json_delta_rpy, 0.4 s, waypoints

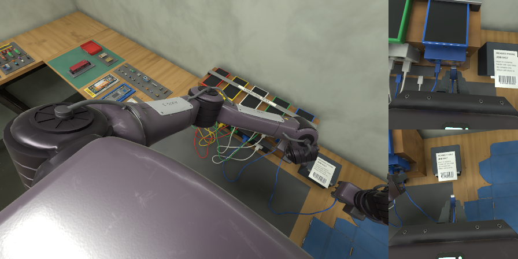R 471 -264 1019, 34 0 -94, -2 -100 0, 11. L 577 -85 939, 50 0 -86, -1 -100 0, 14. Base. Camera 110 40 1585, 40 33 -85, 63 -78 0

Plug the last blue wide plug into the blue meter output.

{"right": {"position": {"x": -0.7, "y": 0.1, "z": 0.1}, "grip": 0.00}, "left": {"position": {"x": 9.9, "y": 0.1, "z": 0.5}, "rotation": {"roll": -0.4, "pitch": 0.3, "yaw": 0.0}, "grip": 0.00}, "base": {"forward": 0.1, "left": 0.8, "turn_left": 0.0}}
